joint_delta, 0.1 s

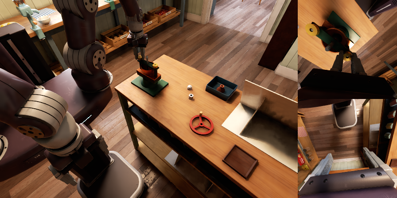R joints -38 -4 33 114 0 37 38, 285 -9 265, 0 0 -100, 0 100 0, 94. L joints 107 17 34 102 0 26 11, -45 522 176, 0 1 -100, -88 -48 0, 26. Torso joints 858. Base. Camera 535 -3 693, -48 46 -75, 75 66 -7

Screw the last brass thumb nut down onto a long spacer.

L500500499501499499209474 B500500500
